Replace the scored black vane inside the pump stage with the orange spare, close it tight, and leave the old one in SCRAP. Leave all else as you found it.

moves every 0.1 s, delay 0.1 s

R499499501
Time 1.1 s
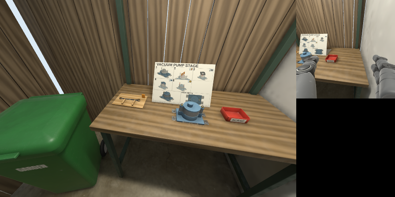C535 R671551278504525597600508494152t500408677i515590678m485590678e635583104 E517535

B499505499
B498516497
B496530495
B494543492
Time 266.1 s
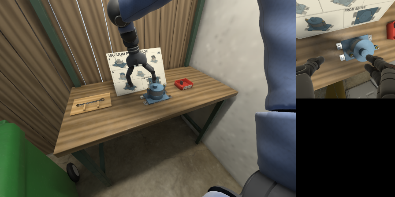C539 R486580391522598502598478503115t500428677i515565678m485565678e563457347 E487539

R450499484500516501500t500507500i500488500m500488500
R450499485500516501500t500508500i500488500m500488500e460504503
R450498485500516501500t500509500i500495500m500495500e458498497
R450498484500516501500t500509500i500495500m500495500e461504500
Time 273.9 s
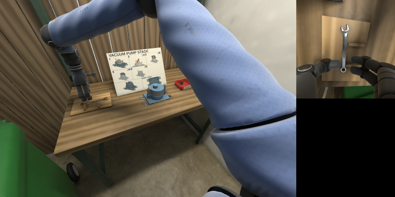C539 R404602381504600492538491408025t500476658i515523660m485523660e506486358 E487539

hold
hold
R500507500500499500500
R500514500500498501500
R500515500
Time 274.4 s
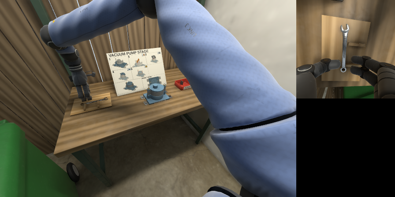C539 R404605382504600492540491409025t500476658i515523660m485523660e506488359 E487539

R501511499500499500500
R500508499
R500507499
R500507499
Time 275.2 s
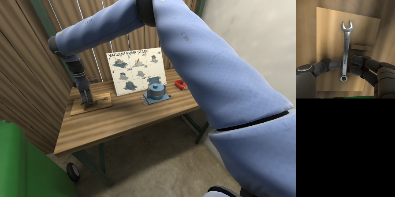C539 R404613382503600492541491409025t500476658i515523660m485523660e505492361 E487539

hold
R500500499
R500501498
R500501498
R500501499
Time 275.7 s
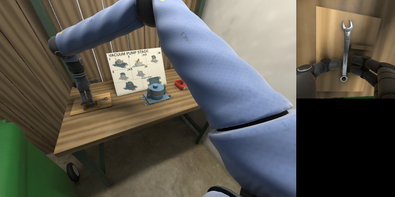C539 R405613381503600492541491409025t500476658i515523660m485523660e505492361 E487539

R500501499
R500501499
R500501499
R500502499
R500499499
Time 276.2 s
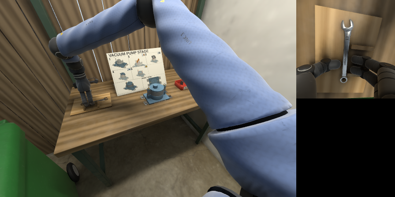C539 R405614382503600492541492409025t500476658i515523660m485523660e505493362 E487539

Rt500499501
Rt500499501
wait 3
Rt500505500i500495500m500495500
hold
Ri500495500m500495500
Rt500503500i500495500m500495500
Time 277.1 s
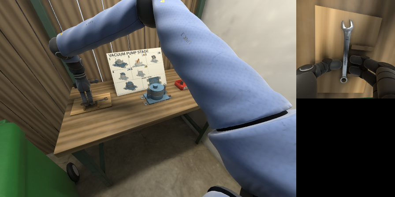C539 R405614382503600492541491409016t500480658i515519660m485519660e505493362 E487539

Ri500495500m500495500
Rt500503500i500495500m500495500
Rt500503500i500495500m500495500
Rt500504500i500495500m500495500
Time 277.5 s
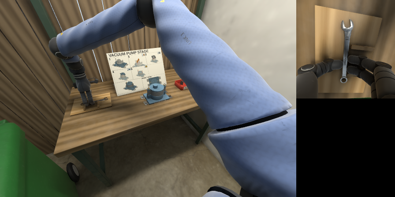C539 R405614382503600492541491409008t500483658i515513660m485513660e505493362 E487539

Rt500499500i500499500m500495500
Rt500499500m500499500
Rt500503498i500497498m500498498
hold
Rm500498499
hold
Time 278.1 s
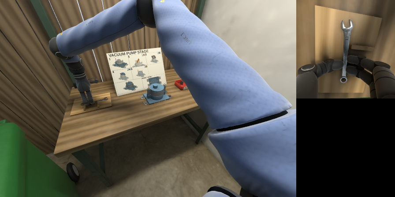C539 R405614382503600492541491409006t500483658i515512660m485511660e505493362 E487539

Rt500504499i500496499m500497499
Ri500496498m500497498
Rt500505498m500496498
R500499499
R500497499i500495497m500495497
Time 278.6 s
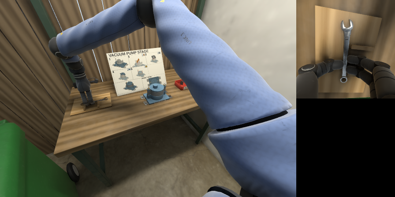C539 R405614382503600492541491409006t500484658i515512660m485511660e505493362 E487539

R500494499500499500500
R499491499t500506497i500494497m500494497
R499488499
R500485498t500507496
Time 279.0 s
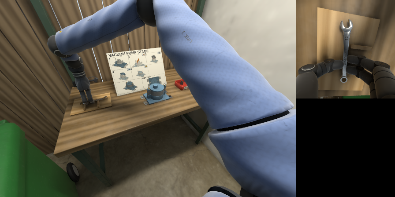C539 R405611382503600492542491409006t500484658i515512660m485511660e506491361 E487539

R500483498
R500483499t500508496i500493496m500493496
R500487500
Rt500509495i500492495m500492495
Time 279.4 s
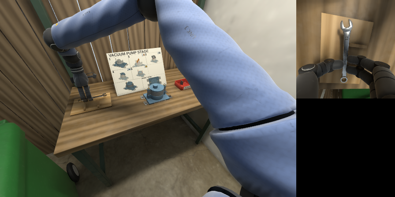C539 R405604382503600492541491409005t500484658i515512660m485511660e506487359 E487539

hold
hold
Rt500510494i500491495m500491495
R500492498
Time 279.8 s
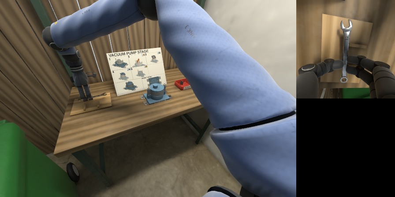C539 R405604382503600492541491409005t500484658i515512660m485512660e506487359 E487539

R500482498t500511493i500490494m500490494
R499471499
R499463499
R504460498500498499500t500512493i500489494m500489493
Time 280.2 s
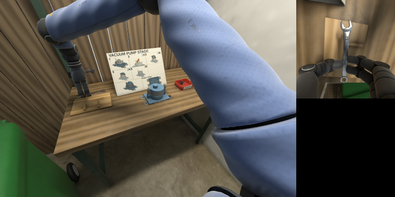C539 R405593381503600492541491409005t500484658i515512660m485512660e507481356 E487539

R511462498500495499500
R522472497500491500500e518477491
R534486495500486500500
R540496495500483500500
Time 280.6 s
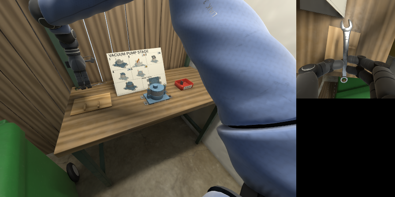C539 R414582381505600493554492416005t500484658i515512660m485512660e516471352 E487539

R541499495500482500500
R542499495500483499500
R541498494500483499500
R540498494500482500500e533487496
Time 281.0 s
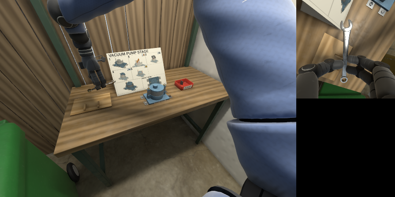C539 R433582379506600495574492434005t500484658i515512660m485511660e532464352 E487539

R541498495500482500500e533487494
R541499495500483499500e532488494
R541499494500483499500e532489494
R541499494500482499500e533490494
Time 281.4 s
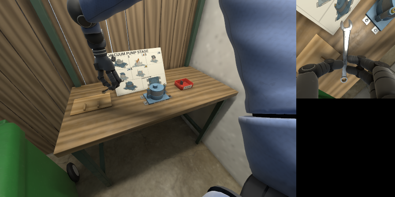C539 R452582377507600497590492456005t500484658i515512660m485511660e548458348 E487539

R541498495500482499500e533491493
R541498495500483500500e533491491
R540499495500483500500e533491490
R540499494500482499500
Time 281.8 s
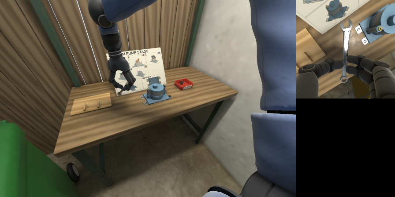C539 R470582375508600499598492483005t500484658i515512660m485511660e564454344 E487539

R541498494500482499500
R541498495500483499500
R541499495500483499500
R541499495500483500500e543508497
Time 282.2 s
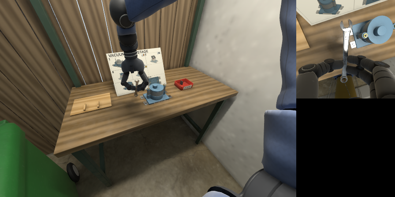C539 R489582373509600501599491510005t500484658i515512660m485511660e579451339 E487539

R541498495500483500500e546512498
R541499495500483499500e545515498
R541499494500482499500e545518498
R537503495500484499500e539515497
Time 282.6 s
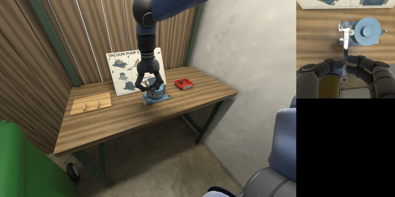C539 R508581371507600503593492537005t500484658i515512660m485511660e601458337 E487539

R529511496501487499500e528511497
R518516497500492499500e516510502
R507517498500497499500
R500512499
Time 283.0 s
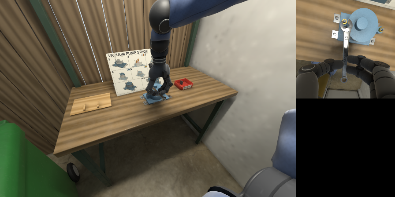C539 R517588371507600504587492549005t500484658i515512660m485511660e608462338 E487539

R499505499
hold
R500498498
hold
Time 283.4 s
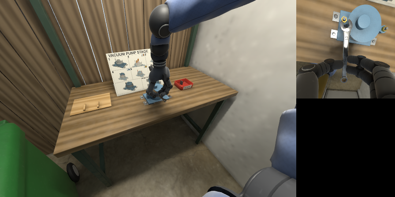C539 R517590371508600504587491549005t500484658i515512660m485511660e608463338 E487539

R499500499
R500502498501500499500
R500503498
R500503498501500499500i500488493m500488493
